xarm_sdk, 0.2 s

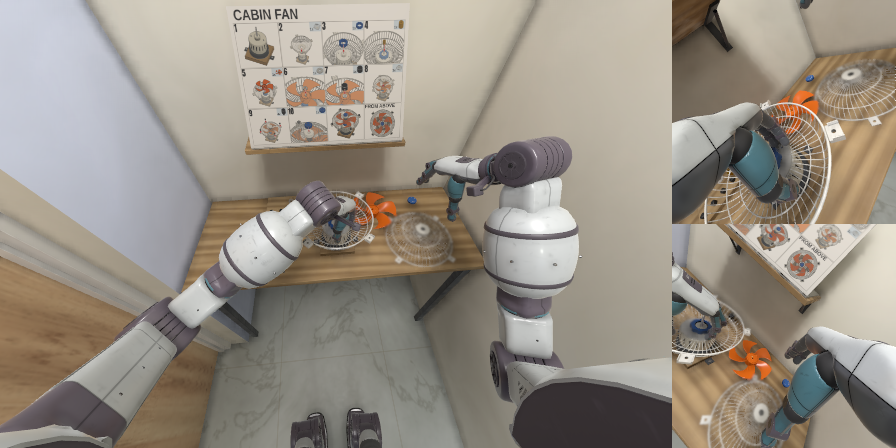R 580 -338 277, 12 -2 -99, 95 28 11, 119, tips 21 -14 152, 30 130 154, 6 130 155. L 602 -73 128, 0 1 -100, -88 48 0, 66, tips 21 -16 153, 34 -97 155, 10 -107 155. Base. Head -5 51. Camera 143 -8 731, 62 -6 -78, -9 -100 0
right.set_servo_cartesian([579.7, -338.4, 276.5, 174.0, 3.0, 106.3])
right.set_gripper_position(850)
right.move_thumb(21.3, -13.6, 151.9)
right.move_index(29.9, 129.6, 153.6)
right.move_middle(5.8, 130.3, 154.5)
left.set_servo_cartesian([601.5, -72.5, 128.2, 179.9, 0.4, -118.8])
left.set_gripper_position(473)
left.move_thumb(21.1, -15.8, 153.1)
left.move_index(34.1, -97.4, 155.1)
left.move_middle(10.3, -107.3, 154.9)
base.move(0.0, 0.0, 0.0)
head.move(-5.2, 51.2)

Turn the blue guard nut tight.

right.set_servo_cartesian([578.8, -337.4, 277.2, 173.9, 3.0, 106.3])
right.move_thumb(21.2, -13.5, 151.9)
right.move_index(30.0, 129.5, 153.6)
right.move_middle(5.7, 130.2, 154.5)
left.set_servo_cartesian([615.8, -80.2, 127.6, 179.7, 0.2, -117.5])
left.set_gripper_position(445)
left.move_thumb(21.2, -16.4, 153.1)
left.move_index(33.6, -99.3, 154.8)
left.move_middle(8.7, -95.1, 153.9)
base.move(0.1, -0.1, 0.0)
head.move(-5.1, 51.2)
